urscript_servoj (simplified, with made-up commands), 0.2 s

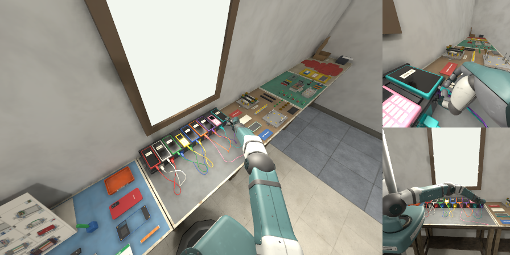R joints -43 83 41 1 51, 653 602 60, 0 64 -77, 99 8 7, 2, tips 17 34 107, 19 56 109, 6 45 63. Torso joints 698. Base. Head 52 50. Camera -13 234 825, 40 51 -77, 79 -62 0
servoj([-0.7505, 1.4421, 0.7136, 0.0248, 0.8940])
rq_move(250)
set_thumb([0.017, 0.034, 0.107])
set_index([0.019, 0.056, 0.109])
set_middle([0.006, 0.045, 0.063])
set_torso([0.698])
set_base([0.000, 0.000, 0.0000])
set_head([0.9080, 0.8726])

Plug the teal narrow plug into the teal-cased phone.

servoj([-0.7516, 1.4423, 0.7091, 0.0287, 0.8993])
rq_move(255)
set_thumb([0.018, 0.041, 0.103])
set_index([0.020, 0.050, 0.106])
set_base([0.000, 0.000, 0.0002])
